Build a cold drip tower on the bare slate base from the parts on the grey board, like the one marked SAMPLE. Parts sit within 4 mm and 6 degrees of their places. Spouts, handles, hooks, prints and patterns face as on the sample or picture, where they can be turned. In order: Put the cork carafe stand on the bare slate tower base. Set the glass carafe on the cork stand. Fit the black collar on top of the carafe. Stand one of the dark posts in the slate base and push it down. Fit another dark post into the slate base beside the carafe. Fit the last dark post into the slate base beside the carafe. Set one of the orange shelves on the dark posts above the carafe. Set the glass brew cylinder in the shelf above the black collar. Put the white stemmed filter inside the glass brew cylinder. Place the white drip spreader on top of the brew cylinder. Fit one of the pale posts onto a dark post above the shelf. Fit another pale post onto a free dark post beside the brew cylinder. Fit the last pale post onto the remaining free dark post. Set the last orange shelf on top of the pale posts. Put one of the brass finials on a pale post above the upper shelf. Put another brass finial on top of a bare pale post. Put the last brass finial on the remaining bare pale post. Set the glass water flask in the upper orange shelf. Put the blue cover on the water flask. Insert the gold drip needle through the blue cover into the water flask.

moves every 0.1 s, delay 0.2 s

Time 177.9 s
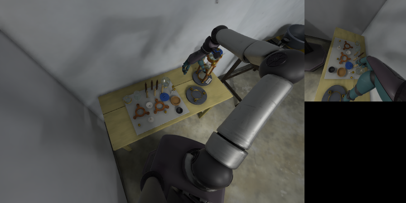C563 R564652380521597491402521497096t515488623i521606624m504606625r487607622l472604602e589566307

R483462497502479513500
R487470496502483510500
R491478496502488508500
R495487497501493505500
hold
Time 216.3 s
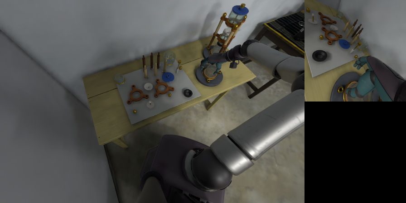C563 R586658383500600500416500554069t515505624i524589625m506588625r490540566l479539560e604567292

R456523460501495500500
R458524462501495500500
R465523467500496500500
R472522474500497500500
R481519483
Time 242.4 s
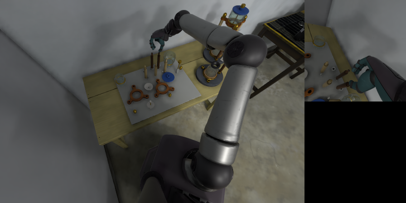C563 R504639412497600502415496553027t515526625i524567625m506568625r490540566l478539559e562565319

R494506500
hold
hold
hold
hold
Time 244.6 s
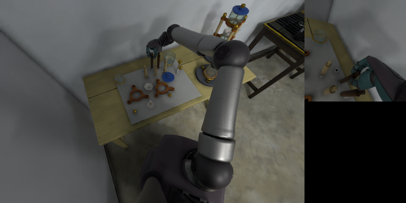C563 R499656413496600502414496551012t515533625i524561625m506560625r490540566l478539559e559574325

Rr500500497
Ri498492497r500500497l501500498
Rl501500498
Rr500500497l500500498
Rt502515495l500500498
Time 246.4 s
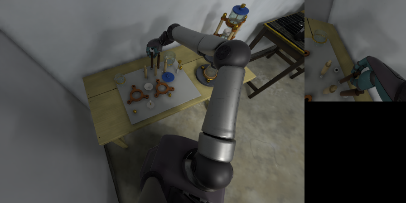C563 R499654413496600502414496551010t515535624i523561625m505559625r490542556l478541551e559573324

R500440498
R500434498
R501434498
R505442497
R511452495
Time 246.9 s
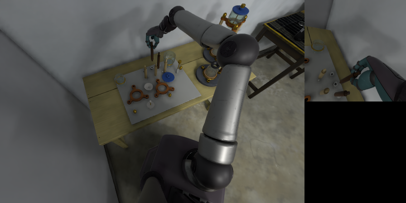C563 R499633413496600502414496551010t515535624i523561625m505559625r490542556l478541551e557564319

R524467491
R538479487500501500500
R552492483500502500500
R559501480
R563508479500502500500
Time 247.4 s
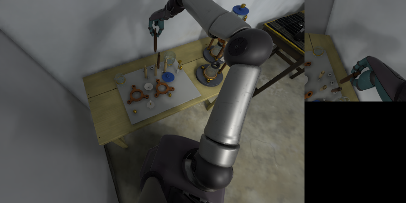C563 R506614411496600502414496552010t515535624i523561625m505559625r490542556l478541551e559558314

R563511479
R562513479500502500500
R562515479
R562516479
R562516479499501500500
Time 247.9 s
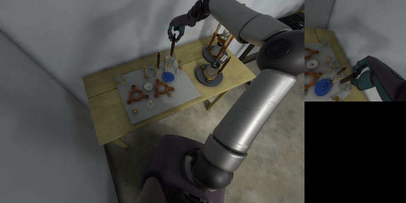C563 R532617402496600503416495554010t515535624i523561625m505559625r490542556l478541551e574552303

R562518479499502500500
R561519479
R561520479500502500500
R560521479
R560522480500502500500
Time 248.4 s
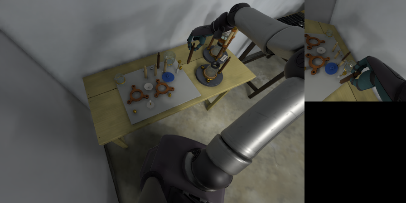C563 R558624394496600503417496556010t515535624i523561625m505559625r490542556l478541551e586552294

R558524480t501514495i499491497r500501500
R555526481
R550527482500501500500
R540526486
R530524490500501499500
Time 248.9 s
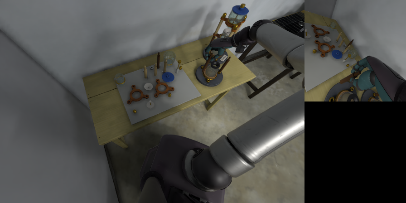C563 R583635386496600503419495558009t515535624i524561625m505559625r490543556l478541551e597556288

R519520493
R511516496
R504510497
hold
hold
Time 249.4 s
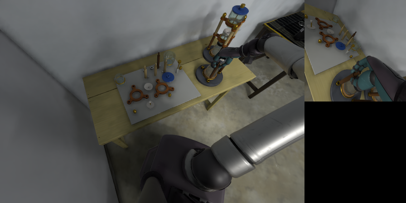C563 R596645381497600503419496559009t514536624i524560625m505559625r490543556l478541551e603562287

hold
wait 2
Rt503513496i498490497
R499499500
hold
hold
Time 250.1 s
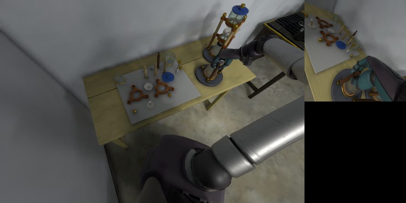C563 R596646381497600503419496559009t515536624i524560625m505559625r490543556l478541551e604562287

hold
R500501499500500502500
R500503500499500503500
R500505500499500503500
R500506500499500502500
R500506499
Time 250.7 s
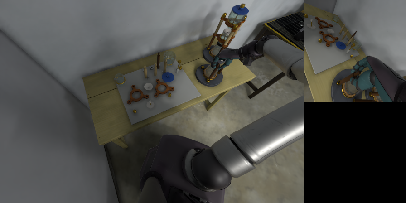C563 R596647381495600502419495559009t515535624i524560625m505558625r490543556l478541551e604563287

R500505499
R500505499
R500505499
hold
hold
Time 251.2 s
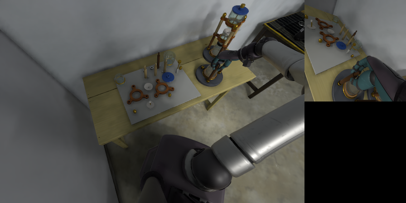C563 R596649382493600501419494559009t515535624i524560625m505558625r490543556l478541551e605565288

R499502499
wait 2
R500501499t501507498i498495498m500498499
R500500499t500499500i500499500m500499500
Rt500498500i500502500m500502500
R499499499t500496500i500504500m500504500
R499493499t500492500i500508500m500509500r500499502l500499501
R499486499t500492500i500508500m501509500r500498504l500499504
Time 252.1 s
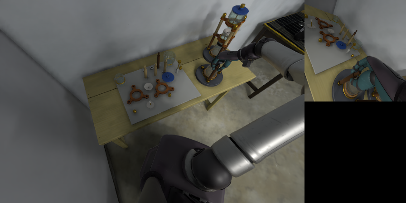C563 R596650382493600502419494559012t515533624i525561626m505559625r490543556l478541551e605566289

R500477499502500501500t500495500i500504500m501506500r500499503l500499503
R501472498503500501500r500499506l501499505
R505472497504500502500i499499500m500500501l501499504
R509478496503500502500r500499505l501499504
R514487497r500500502
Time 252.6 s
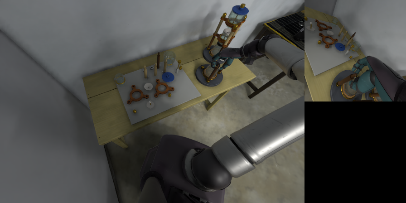C563 R596644382493600503419492559029t515525624i524569625m506569625r490541561l478540555e604563287

R514496497r500500502
R510501497501500500500r500500501l500500501
R505501498
hold
hold
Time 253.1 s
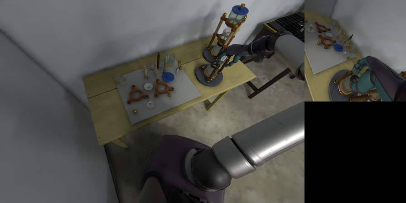C563 R601638381491599506420489559028t515525624i523568625m506568626r490540566l479539559e606563284

hold
R500502499
R500505499499500499500
R500508498
R500510498
R500512498
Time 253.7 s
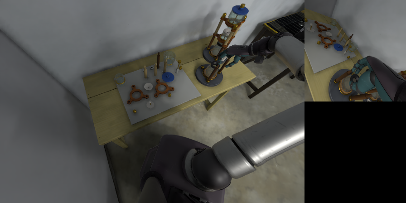C563 R602639381491599506420489558028t515525624i523568625m506568626r490540566l479539560e606563284

R500514498
R500515498
R500515498i501502501
R501512498
hold
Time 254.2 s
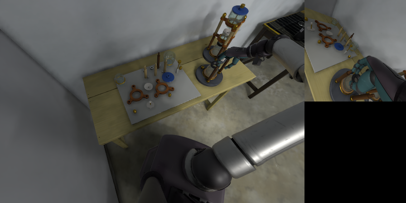C563 R602642381491599506420489558028t515525624i523567625m506568626r490540566l479539560e607564285

R501508498
R500504498
R500500498
R499497499
R499497499i500501501
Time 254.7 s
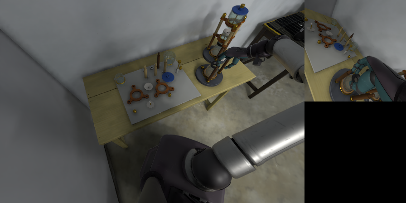C563 R602642381490599506420489559028t515525624i524569625m506568626r490540566l479539560e607565285

hold
Ri500499500
hold
hold
R498493500
R495488501i499498499m500499499
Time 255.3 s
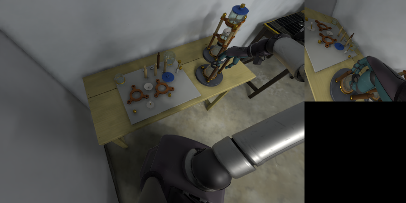C563 R602641380492600506420490559029t515525624i524569626m506568626r490540566l479539560e606563284

R484486505t500501500
R472489509500499500500m500499500
R457494515500498500500
R446497519500497499500
R439499521500496499500
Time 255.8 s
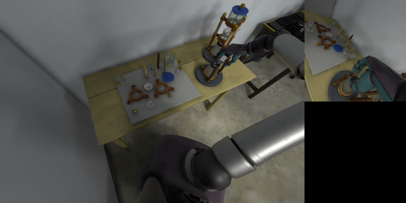C563 R597638382492600506419490558026t515526624i523567625m506567625r490540566l479539560e604561285

R436499522500496499500
R436501522499497499500
R435501523499497499500
R436501523500497499500
R435500523500496499500
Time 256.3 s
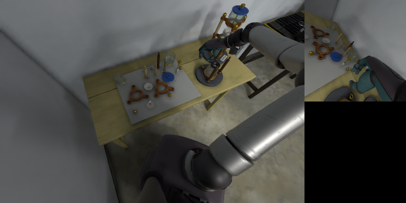C563 R573637391493600504416492554026t515526624i523567625m506567625r490540566l479539560e596559293

R436501522500496499500
R435500522
R436501522500497499500
R436500522500497499500
R437501522500496499500
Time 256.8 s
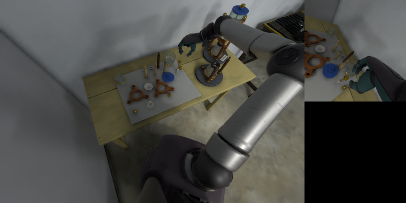C563 R545638401494600503414494550026t515526624i523567625m506567625r490540566l479539560e584561306

R440501521
R448503518501497499500
R457504515
R470507510500498500500
R482509506
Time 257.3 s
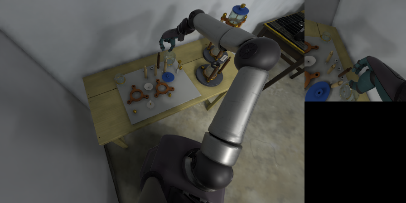C563 R518639411496600502411495546026t515526624i523567625m506567625r490540566l479539560e569566318

R492508502
hold
hold
R500499498
hold
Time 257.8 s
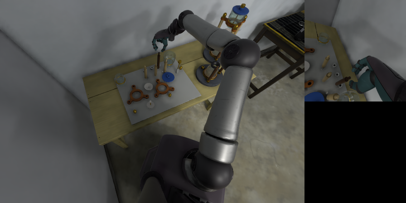C563 R510642414496600502410496544026t515526624i523567625m506567625r490540566l479539560e563571322

hold
R501503498
R501509497
R501516497
R501521498
R501523499
R501524499501500499500t500504500i500496500m500495500
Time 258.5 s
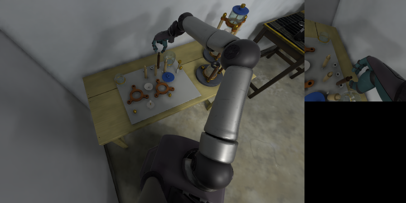C563 R510645414496600502410495544026t515526624i523567625m506567625r490540566l479539560e564571322

R501521499
R501516499t500504500i500496500m500495500
R500509499t500504500i500496500m500495500
Rt500504500i500496500m500495500
Rt500504500i500496500m500495500
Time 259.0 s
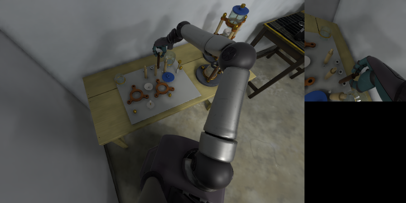C563 R510655414497600502410496544018t515530624i523563625m506562625r490540566l479539560e565575324

Rt500499500
Rt500506498i500498499m500497498l500500499
Rt501512496i499496498m500496497r500500497l501500497
Rt502518495i499495498m500494497
Rt501515495i499494498m500494497r500500497
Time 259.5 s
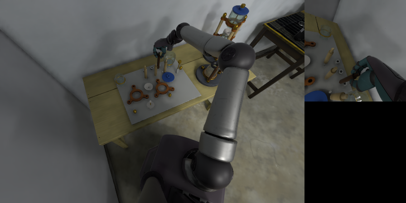C563 R510656414497600502410496544012t515532624i524559625m506558625r490540566l479539559e565576324

Ri499493498m500493497r500500497l501500497
hold
Rr500500497
Rr500500497l500500498
hold
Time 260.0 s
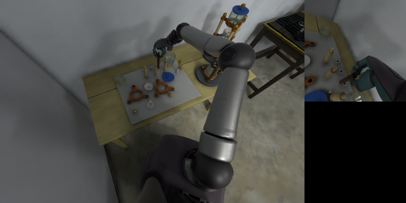C563 R510656414497600502410496544010t515534624i524560625m507558625r490540561l480539555e565576324

R501499498
R502499498m499493497r500501498l500501499
hold
hold
Rr499501499l500501499
hold
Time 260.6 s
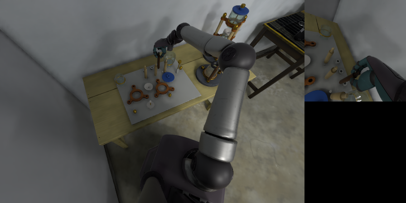C563 R510656414497600503410496544010t515534624i524560625m506558625r491541558l479540552e565576324

hold
R500492499r500501499l500501499
R500484499
R501471499
R501461499
R501448499
R501441498
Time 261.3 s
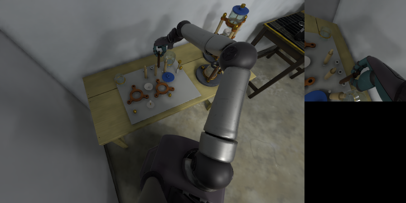C563 R510652414497600502410496544010t515534624i524560625m506558625r490542556l478542551e565574323

R505439498
R512444498
R525458498499501501500
R539472498499502501500
R553487498500504500500
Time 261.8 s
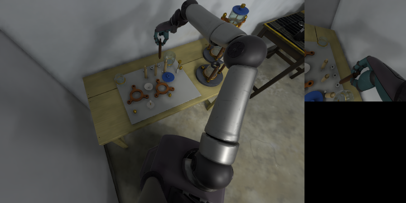C563 R512628414497600503410496544010t515534624i524560625m506558625r490542556l478542551e563565319

R562497497500504500500
R565506497500504500500
R566511497500504500500
R565515497500504500500
R565516497500504500500
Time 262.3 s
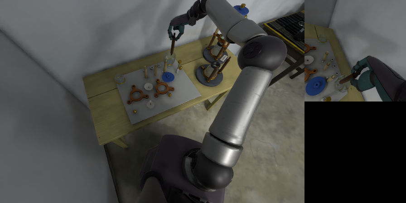C563 R533622413496600502413495548010t515534624i524560625m506558625r490542556l478542551e572563314

R565518497499504500500
R564519497500504500500
R563521497500504500500
R562522497500503500500
R560524497500503500500
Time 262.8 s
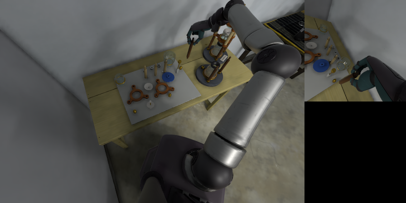C563 R561630413496600502416495554010t515534624i524560625m506558625r490542556l478542551e583568312

R556525497500503499500
R546524497500503499500
R535521498
R523519498500502500500
R514516499t501513496i498492497r500501500
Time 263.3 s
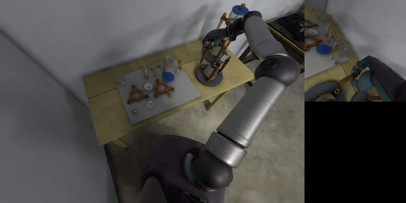C563 R586640412496600502418496558010t515534624i524560625m506558625r490542556l478542551e592578312

R506510498
R502504499
hold
hold
hold
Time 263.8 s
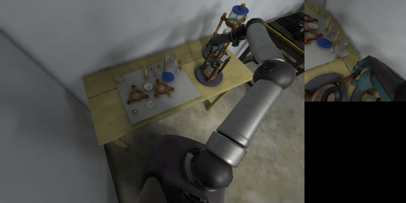C564 R592645409496600502419495559010t515534624i523560625m506558625r490543556l478542551e594581311

hold
hold
R499499499
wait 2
R498501499
R498503498
R498505498
R499506498501500501500
R500506499
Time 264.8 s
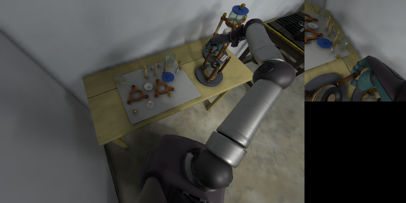C563 R592647411496600502419496559010t515534624i523560625m506557625r490543556l478542551e594583313

R500506499
R500504499500500500500
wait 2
R500501499t500507498i500496499m500497499
R500500499t500501500i500500501m500500501
Rt500498500i500502500m500502500
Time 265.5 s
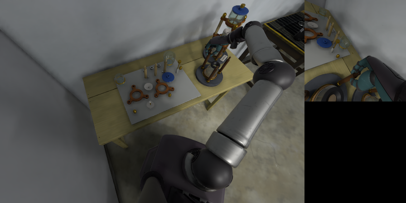C563 R592649412496600503419495559010t515533624i523560625m506558625r490543556l478542551e595583313

R500499499t500496500i499504500m500504500
R500493499t500493500i500508499m500510499r500499502l500499501
R500485499t500493500i500508500m500510500r500500504l501497503
R500476498501500501500t500496500i501504500m500506500r500499504l501498505
R500471498502500502500r500497504
R505472497502500503500r500498504l500500502
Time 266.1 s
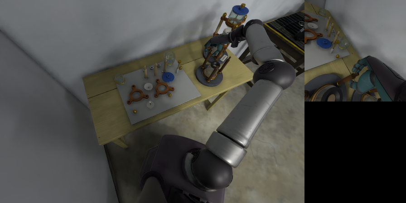C563 R592647412496600503419495559028t515525624i523568625m506568625r490542559l478540553e595583313

R511478496502500503500r500499505l500500502
R515488495
R516496495l500500502
R510500496l500500502
Rr500500501
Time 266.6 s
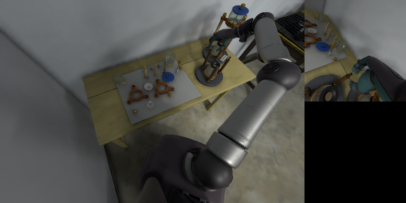C563 R595637411492600505420491559028t515525624i524568625m506568625r490540565l478539557e596581311

R501500498l501500502
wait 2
R500502499501500501500
R501505498
R501509498
R501511498
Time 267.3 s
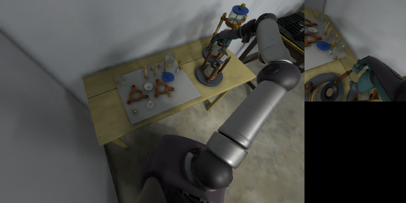C563 R597638410492599506420490559028t515525624i524568625m506568625r490540566l479539560e596582311

R500513498
R501515499
R501517499i500501501
R501518499i500502501
hold
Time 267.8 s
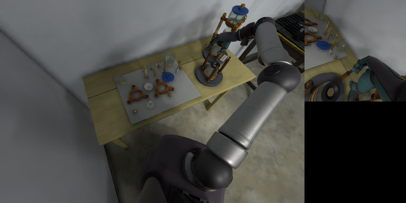C563 R598641410490599507420488559028t515525624i524567625m506568625r490540566l479539560e598583311

hold
R501509498
R500505499
R500501499i500501502
R500497499
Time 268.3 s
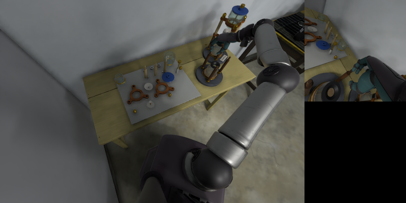C563 R598642411489599507420487559029t515525624i524569625m506568625r490540566l479539560e598584311

R500497499
hold
hold
R500498498i500500499
Ri500499499
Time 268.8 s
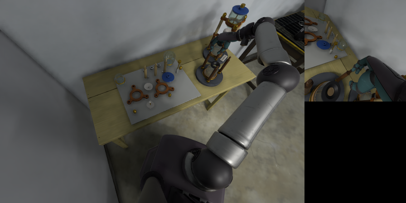C563 R598641410491599506420489559029t515525624i524569627m506568625r490540566l479539560e597583311

R500498498
R498493498
R494489497500499500500i500499500
R484488492500497500500t500501500
R471493487500495499500
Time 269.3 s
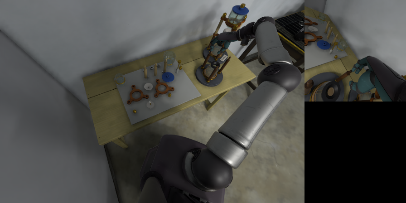C564 R597639408491599506419489558028t515525624i524568626m506568625r490540566l479539560e597581309

R456499481500493499500
R445505477500491499500
R438509474499490499500
R436511473499489499500
R435513472499489499500
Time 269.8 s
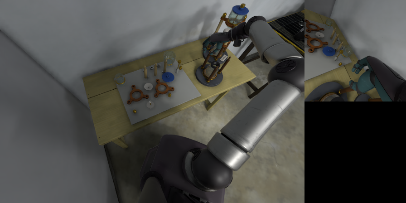C563 R582639404492600505415490551027t515526624i524568626m506568625r490540566l479539560e596573306

R435514472500489499500
R436515472500489499500
R437515473499489499500
R436515473499489499500
R436516473499490498500
